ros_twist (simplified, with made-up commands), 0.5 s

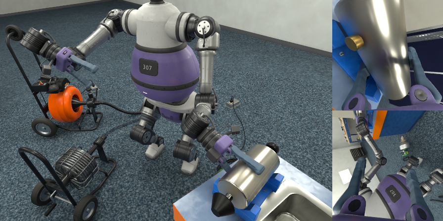R 518 0 244, -28 74 -61, -12 -66 -74, 100. L 550 588 78, 28 90 -34, 10 33 94, 91. Camera 955 587 575, -68 -43 -59, -50 87 -5

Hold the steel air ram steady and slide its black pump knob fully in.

right_twist: {linear: {x: 0.000, y: 0.000, z: 0.000}, angular: {x: 0.00, y: 0.00, z: 0.00}}
right_gripper: {position: 0.100}
left_twist: {linear: {x: 0.000, y: 0.006, z: -0.020}, angular: {x: 0.00, y: 0.00, z: 0.00}}
left_gripper: {position: 0.081}
